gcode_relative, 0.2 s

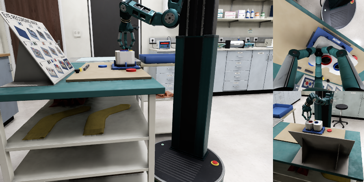R 137 -356 987, 1 0 -100, 71 71 0, 19, tips 0 -18 151, 16 9 152, -16 9 152. Base. Camera 1046 402 1014, -77 -58 -26, -60 80 -1

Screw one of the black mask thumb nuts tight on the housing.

G91 G1 X0.0 Y0.3 Z-0.3 A0.0 B0.0 C0.0 S20.5
M100 (thumb) 0.0 -5.4 1.6
M100 (index) 6.5 3.3 2.7
M100 (middle) -6.2 3.1 2.6
